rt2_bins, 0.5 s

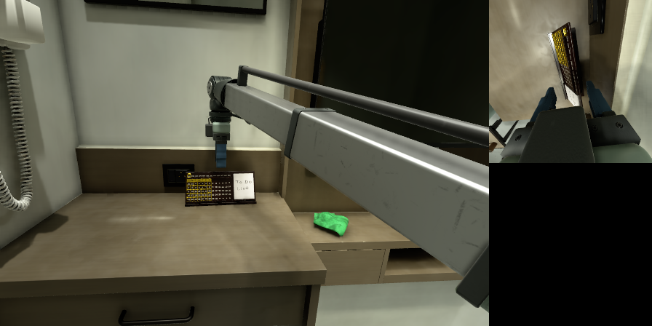R 952 -372 980, 0 0 -100, 76 -66 0, 60. Camera 435 139 1172, 61 -75 -26, -77 -64 3

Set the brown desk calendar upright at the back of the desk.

0 127 128 103 128 128 128 92
